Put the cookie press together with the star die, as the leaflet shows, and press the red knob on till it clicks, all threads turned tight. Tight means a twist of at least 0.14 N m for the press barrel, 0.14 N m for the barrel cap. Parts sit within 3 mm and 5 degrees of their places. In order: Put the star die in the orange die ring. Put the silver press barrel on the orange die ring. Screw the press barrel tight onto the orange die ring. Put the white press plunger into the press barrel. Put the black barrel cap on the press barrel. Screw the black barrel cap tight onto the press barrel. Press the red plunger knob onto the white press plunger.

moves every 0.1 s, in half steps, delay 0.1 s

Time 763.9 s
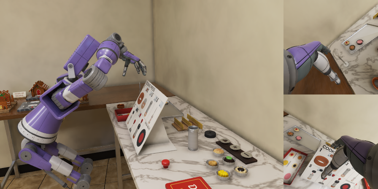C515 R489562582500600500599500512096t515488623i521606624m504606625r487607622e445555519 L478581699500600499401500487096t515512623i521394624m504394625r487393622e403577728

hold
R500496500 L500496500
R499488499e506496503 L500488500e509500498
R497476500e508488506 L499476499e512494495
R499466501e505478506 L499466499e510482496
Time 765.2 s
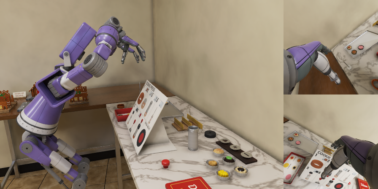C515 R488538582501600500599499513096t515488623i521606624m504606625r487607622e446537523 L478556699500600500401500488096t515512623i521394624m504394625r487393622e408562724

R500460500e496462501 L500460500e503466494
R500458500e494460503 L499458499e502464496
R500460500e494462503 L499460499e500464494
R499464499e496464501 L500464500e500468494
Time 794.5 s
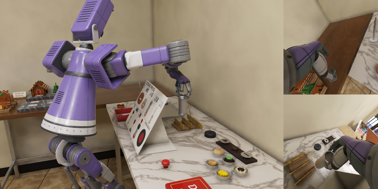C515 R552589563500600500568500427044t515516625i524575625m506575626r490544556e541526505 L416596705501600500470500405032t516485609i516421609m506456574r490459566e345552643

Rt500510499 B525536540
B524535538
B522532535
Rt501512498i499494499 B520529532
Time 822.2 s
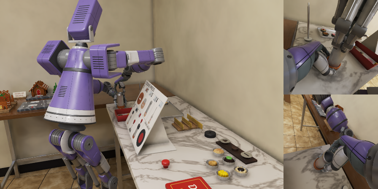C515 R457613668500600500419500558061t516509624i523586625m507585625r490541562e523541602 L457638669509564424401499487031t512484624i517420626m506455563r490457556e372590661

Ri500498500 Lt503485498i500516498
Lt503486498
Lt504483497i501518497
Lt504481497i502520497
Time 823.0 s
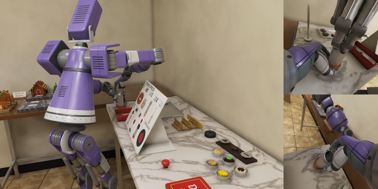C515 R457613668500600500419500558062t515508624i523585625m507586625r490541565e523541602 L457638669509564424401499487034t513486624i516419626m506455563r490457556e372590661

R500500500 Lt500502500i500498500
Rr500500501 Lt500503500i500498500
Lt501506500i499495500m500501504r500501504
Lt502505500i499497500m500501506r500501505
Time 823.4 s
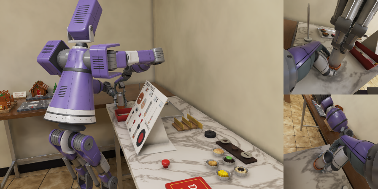C515 R457613668500600500419500558062t515508624i523585625m507586625r490541566e523541602 L457638669509564424401499487039t512489624i516416626m506456563r490457556e372590661

Lt502503500i499499500m500500506r500501506
Lm500500506r500501505
Lt501500500m500500506r500501505
hold
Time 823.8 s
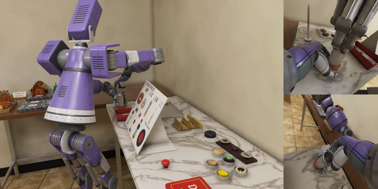C515 R457613668500600500419500558062t515508624i523585625m507586625r490541566e523541602 L457638669509564424401499487042t515492624i515415626m506456572r490459564e372590661

R500498500 Lr500501502
R501498499 L502500496
R503496497 L503500494
R503494497 L503500494
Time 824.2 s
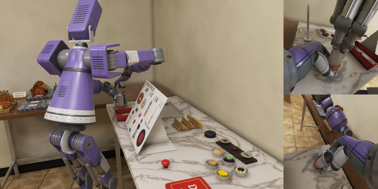C515 R457612667500600500419500558062t515508624i523585625m507586625r490541566e523541602 L457638669510564424401499487042t515492624i515415626m506456574r490460566e372590661

R501488499 L504500496t500496500i500504500
R501482499 Li500509500
R500476500 Lt500496500i500503500
R500474500 Lt500501500i500504500
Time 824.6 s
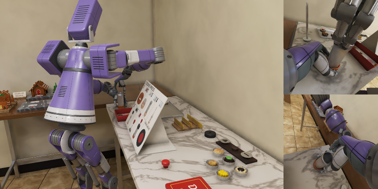C515 R457608667500600500419500558062t515508624i523585625m507586625r490541566e524539601 L458638668509564424401499487037t515490624i515420626m506456574r490460566e372591661

R500480500 Lt501481498i502519497m500500499r500500499
Lt503460490i505539488m500500497r500500497
R500498500 Lt506445479i508550476
Lt506448480i507548477m500500497r500500497
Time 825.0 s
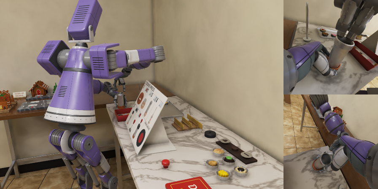C515 R457606667500600500419500558062t515508624i523585625m507586625r490541566e524537600 L457638668509564424401499487033t515487624i516423626m506456571r490460563e372591661

Lt505451482i506547479m500500497r500500497
Lt504461488i506543486m500500497
Lt502471493i504537491m500500497r500500497
Lt501479496i503529495m500500497
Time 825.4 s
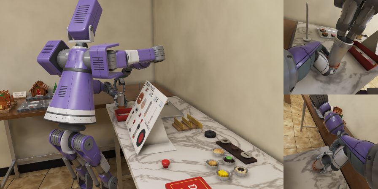C515 R457606667500600500419500558062t515508624i523585625m507586625r490541566e524537600 L458638668510564424401499487031t515484624i513420625m506456568r490460560e372591661

Lt500487498i503521497m500500497r500499497
R509500498500488500500t500506500i500494500m500495500 Lt500491499i503513499m500500497
R524498494500466500500t500512500i500489500m500489500 Lt500492499i502510499m500500497r500499498
R543494491500442503500t500512500i500488500m500488500 Lt501490499i502511499m500499498r500499499
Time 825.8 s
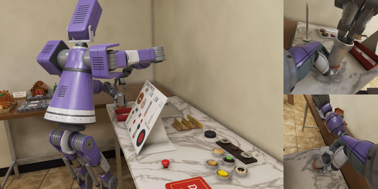C515 R460606666500600500412500548052t515513624i523580625m507581625r490541566e525539600 L457638668510564424401499487034t515488624i515422625m506456564r490459557e372591661

R557492486501420504500t500511500i500488500m500488500 Lt501482498i502518497m500499500r500499500
R565492482501408504500t500510500i500488500m500488500 Lt502469493i504531492m500500502r500499501
R567490482498402504500t500509500i500495500m500495500 Lt504456487i506542485m500500501
R570490485498398504500t500503500i500496500m500495500 Lt504458488i506541486r500499499
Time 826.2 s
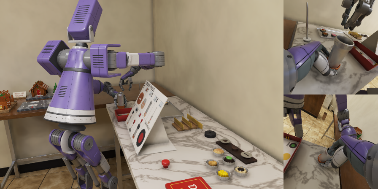C515 R473604663497600500401497485024t515527624i523566625m507567625r490541566e523546602 L458638668509564424401499487033t515487624i515423625m506455565r490458557e372591661

R567490488498396504500t500503500 Lt503461490i505537488m500500499
R563492492496398501500t500509497i500493498m499494498r500500499 Lt503467492i506532491m500500498
R557492500494398500500t500501500i500499500m500499500e439480566 Lt501475495i504524495
R546492509496398498500t500508498i500496499m500496499e430458569 Lt501482497i503517497r500500499
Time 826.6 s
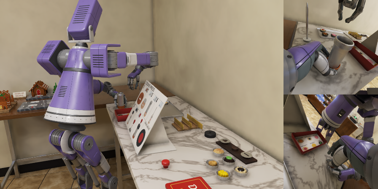C515 R488602661494600494448492415015t515532623i523562625m506563625r490541566e512544616 L458638668509564424401499487034t515487624i515422625m506455563r490457556e372591661

R536488522496400498500t502518494i499492498m500491497r500500497e422446565 Lt501487498i501513498
R531486534497396497500t500497501i500502501m500502501r500500501e415452561 Lt500490499i501510499
R522490542496398496500m500505502e420468548 Lt501489499i501511499
R514486552497398494500e427472539 Lt501482498i502518497m500500501r500500501
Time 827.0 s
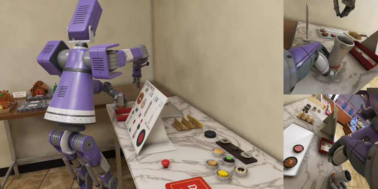C515 R494600667499599489512490401012t516535623i523562625m507562625r490540566e495535628 L457638668509564424401499487035t514488624i515422625m506455562r490457555e372591661

R505490563497398494500 Lt502471494i503528493m500500502r500500502
R499488571497396494500 Lt503462490i504536488m500500501r500500501
R495490572499398493500e474490513 Lt504463491i505535489
R493488573500398492500e496486501 Lt503466492i505532491m500500499r500500499
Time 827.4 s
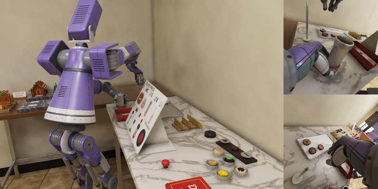C515 R494598681509599490577486437019t515530624i523564626m507564625r490541566e485532632 L457638668510564424401500487033t514487624i514423625m506455564r490457557e372591661

R493490573502400493500e504472496 Lt503471494i505527493
R495488566502410496500 Lt502477497i502522496
R496492552502428496500 Lt501483498i502516498
R498494534503454497500e519490491 Lt501487499i501513498
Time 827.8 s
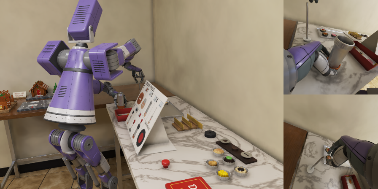C515 R493596695517599499599483500019t515530624i523564626m507564625r490541566e487527631 L457638668509564424401499487034t515487624i515422626m506455563r490457556e372591661

R499496517503478497500e516502494 Lt501489499i501511499
Re510506496 Lt501487499i501513498
R500500503501498499500 Lt501480497i502519496r500500501
Lt502470494i503528493m500500501
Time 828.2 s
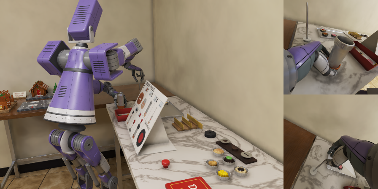C515 R493595697518598501598482506019t515530624i523564626m507564625r490541566e489527630 L458638668509564424401499487034t515488624i515423625m506455563r490457556e371591661

R500500500 Lt503466492i504531491
Lt503467493m500499500
R500500500 Lt503470494i504529493r500500499
Lt502472495i503526494m500500499
R500508500 Lt501478497i502520496
R500526500 Lt502481497i502518497
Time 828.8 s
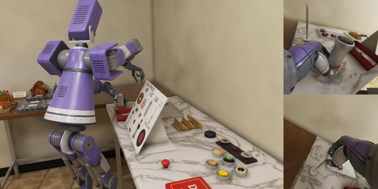C515 R493596697518598501598482506019t515530624i523564626m507564625r490541566e489528630 L458638668509564424401499487034t515487624i514423625m506455563r490457556e371591661

R500544500 Lt501484498i502515498
R500560500
R500568500e498554504 Lt501481497i502519496
R500570500e499560501 Lt502476496i503523495
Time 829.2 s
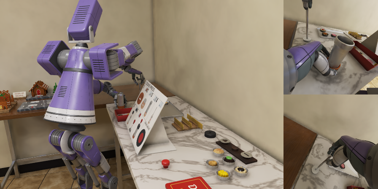C515 R493606697518598501598482506019t515530624i523564626m507564625r490541566e488536631 L458638668509564424401499487034t515488624i515422626m506455563r490457556e371591661

R501560499t500506500i500494500m500495500 Lt502474495i503525494
R500546500 Lt502473495i503526494
R499530501t500506500i500493500m500494500
Rt500505500i500493500m500494500
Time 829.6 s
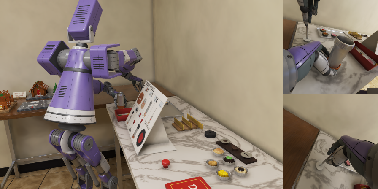C515 R493618697518598501598482506009t515535625i523559626m507559626r490541566e487544632 L458638668509564424401499487034t515487624i515423625m506455563r490457556e372591661

R500502500t500505500i500493500m500494500 Lt502474495i502525494
Rt500505500i500494499m500494500
Rt500502499m500498499
Rt500505498m499497498r500500497 Lt502476496i503523495
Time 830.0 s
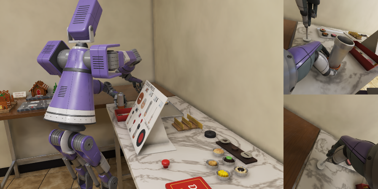C515 R493619697518598501598482506000t516538625i524551626m507555627r490541566e487544632 L458637668509564424401499487034t515487624i514423625m506455563r490457556e372591661

Rm499498498 Lt502477496i503522495
Rt500507498i499497499m500496498r500500497 Lt502478497i503521496
Rr500500497 Li503520496
R500496500m500495498
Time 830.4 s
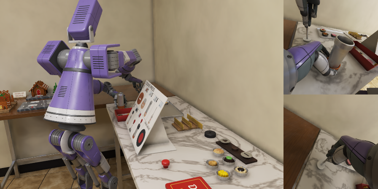C515 R493619697518598501598482506000t516539624i524551626m506555626r490541563e487544632 L458638668510564424401499487034t515488624i515423625m506455563r490457556e372591661

R500490500 Lt502476496i502522495
R499478499 Lt502474495i502525494
R496466496 Lt502473495
R490452492 Lt502474495i503524495
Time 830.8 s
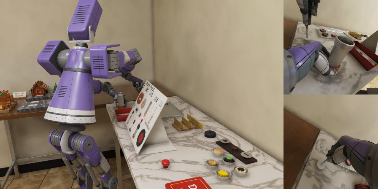C515 R493616696518598501598482506000t516539624i524550625m506554626r490541561e488541631 L458638668509564424401499487034t515487624i514423625m506455563r490457556e372591661

R486440488500498500500 Lt502475495i504523495
R478432482500496500500r500501499 Lt502477496i503522496
R469434474500496500500t500507498 Li503521496
R462442467499496501500r500501498 Lt502478497i502521496
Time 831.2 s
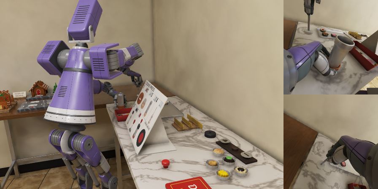C515 R489602693518598502598482508000t516539624i524550625m506554626r490541561e491531630 L458638668510564424401499487034t515487624i515423625m506455563r490457556e372591661

R452452459499494501500
R446464455500492500500
R442472450500492500500
R442474450499492501500 Lt502477496i503522495
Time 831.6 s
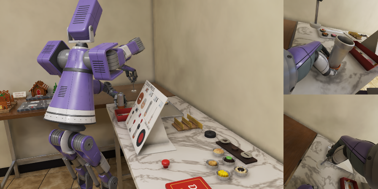C515 R477592683517598503597482514000t516539624i524550625m506554626r490542559e493523628 L458638668510564424401499487034t515487624i515423625m506455563r490457556e372591661

R439474450499492501500
R439476450500492500500e474462502
R446480455497494500500e469456501 Lt502474495i502525494
R451486461497494500500e466460501 Lt502472495i502526494
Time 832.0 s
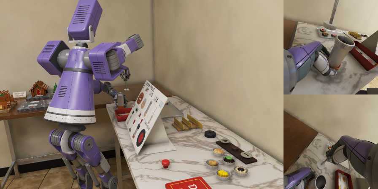C515 R465587673517598504597482519000t516539624i524550625m506554626r490542559e488516627 L458638668509564424401499487034t515487624i516423625m506455563r490457556e372591661

R461498468499494501500e472472501
R473506476e480484502 Lt502473495i503525494
R484506485 Lt502475495i503523495
R492502494 Lt502477496i503521496
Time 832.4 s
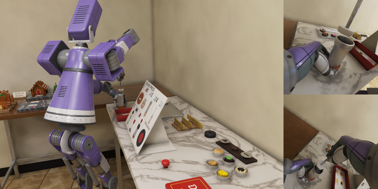C515 R457587667517599504596483522000t516539624i524550625m506554626r490542559e484512628 L457638668510564424401499487034t515487624i514423625m506455563r490457556e372591661

R496502498500498500500 Lt502478496
Li503520496
hold
Li502521496
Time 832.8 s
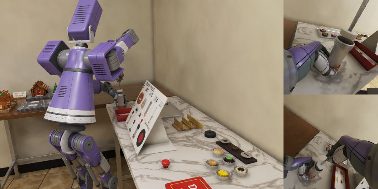C515 R457587667517599504596483523000t516539624i524550625m506554626r490542559e484512628 L458638668510564424401499487034t515487624i515423625m506455563r490457556e372591661

Lt501475496i502523495
Li503524495
Rt499507498m500494498 Lt502475496
Lt502476496i503523495
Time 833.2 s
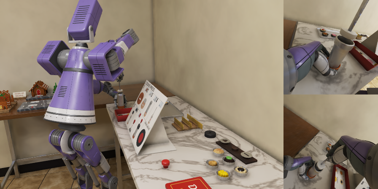C515 R457587667517599504596483523000t516539625i524550625m507554626r490542559e484512628 L458638668510564424401499487034t515487624i516423625m506455563r490457556e372591661

R499502499
R497510497
R497514497
R499514499
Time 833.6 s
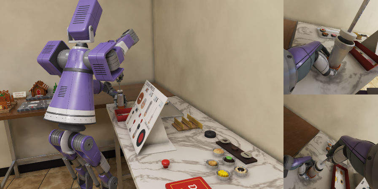C515 R456589666517599504596483523000t516539625i524550625m507554626r490542559e483513629 L458638668509564424401499487034t515487624i515423625m506455563r490457556e372591661

R500512500
R501510501
R503508500
R501504499
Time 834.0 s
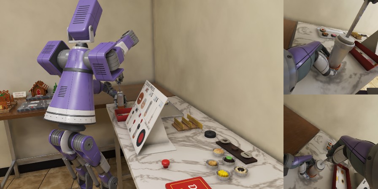C515 R456591666517599504596483523000t516539625i524550625m507554626r490542559e483515629 L458638668509564424401499487034t515487624i515423625m506455563r490457556e372591661

R500504500
Re503512503
hold
hold
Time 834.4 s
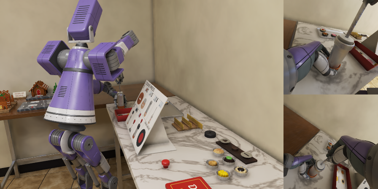C515 R457591666517598504596483523000t516539625i524550625m507554626r490542559e484516629 L458638668509564424401499487034t515487624i515423625m506455563r490457556e372591661

R500510500
R500518500 Lt503475496
R499528499e501524507
R499534499t500507498i499496499m499496498e505538509
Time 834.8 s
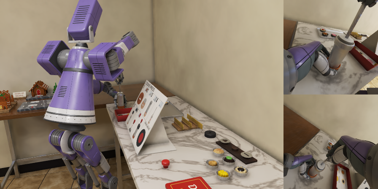C515 R457593666517598505596482523000t516539625i524550625m507554626r490542559e484518630 L457638668509564424401499487034t515487624i515423625m506455563r490457556e372591661

R500536500e505542509
R501536499e504538507
R501538499e503534506
R503536500t500506499i499497499m500497499
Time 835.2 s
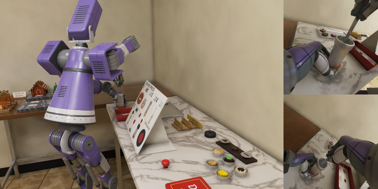C515 R456600666517598505596483523000t516539624i524550626m506553626r490542559e485525631 L457638668509564424401499487034t515487624i515423625m506455563r490457556e372591661

R501536499t500496500i501507501m500506500r500499501
R500534500t499477501i502526502m501522501r500499505e501532504
R500528500t499465500i500537501m500534501r500499506e501530504
R501522499t500469499i500531498m500529499r500499505
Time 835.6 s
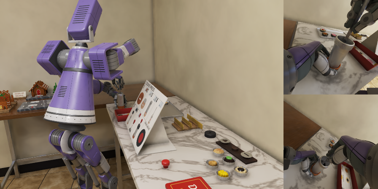C515 R456604666517598504596483523025t515527626i525565628m507567626r490541562e485529632 L457638668509564424401499487034t515487624i515423625m506455563r490457556e372591661

R501518499i498519497m500517498
R501514499m500507499
R501514499
hold
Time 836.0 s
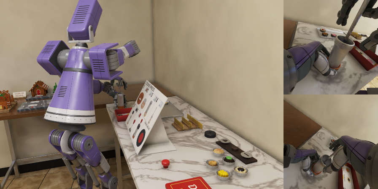C515 R457606666517598505596482523074t515502624i523591625m507591625r490540566e485530632 L457638668509564424401499487034t515487624i515423625m506455563r490457556e372591661

Re501514501
R500510500
R501512499
hold
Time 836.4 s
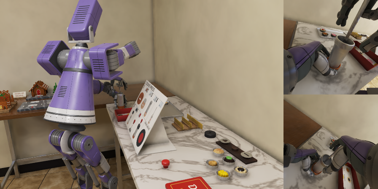C515 R456606666517598505596482523074t515502624i523592625m507591625r490540566e485532632 L457638668509564424401499487034t515487624i515423625m506455563r490457556e371591661

R500512500
hold
R501512499
hold
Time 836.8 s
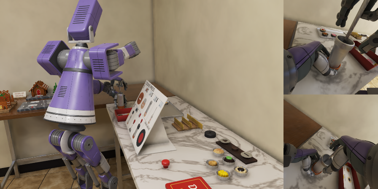C515 R456607666517598505596482523074t515502624i523592625m507591625r490540566e485532632 L457638668510564424401499487034t515487624i515423625m506455563r490457556e371591661

R501512499
hold
R499514499
R499516499
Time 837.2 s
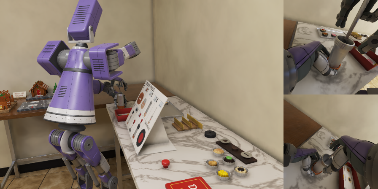C515 R456608666517598505596482523074t515502624i523592625m507591625r490540566e485532632 L457638668510564424401499487034t515487624i515423625m506455563r490457556e371591661

R501522499
R501528499e501526501
R501534499e503538500
R501538499e501538499
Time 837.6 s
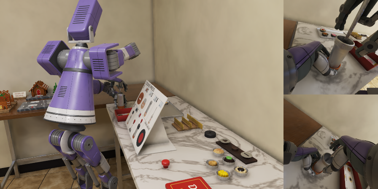C515 R456611666517598505596482523074t515502624i523592625m507591625r490540566e485536632 L457638668510564424401499487034t515487624i515423625m506455563r490457556e372591661

R501540499e501540499
R500540500e500536500
R501536499
R500530497
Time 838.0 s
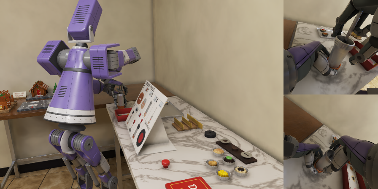C515 R456617666517598505596482523074t515502624i523592625m507591625r490540566e485542632 L457638668509564424401499487034t515487624i515423625m506455563r490457556e372591661

R499526499e499524499
R500522500e503526497
hold
hold
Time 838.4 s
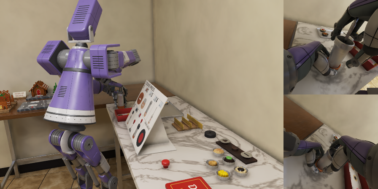C515 R456619666517598505596482523074t515502624i523592625m507591625r490540566e486545632 L457638668510564424401499487034t515487624i515423625m506455563r490457556e372591661

hold
R500508497 Lt502481497i501518497
R500492497 Lt501494500i500506500
R501468499e497462503 Lt500501500i500499500
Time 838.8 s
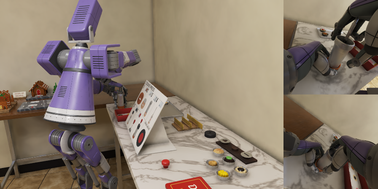C515 R456617666516599504596483523074t515502624i523592625m507591625r490540566e486544632 L458638668509564424401499487035t515488625i515422626m506455563r490457556e372591661

R501446501e493432504 Lt500501500i501499500
R500446500e494438500 Lt500501500i500498500
R500456500e493452498 L499498501t500502500i500498500
R500452500e496448496 L498486518t500505500i500494500m500500502r500501502
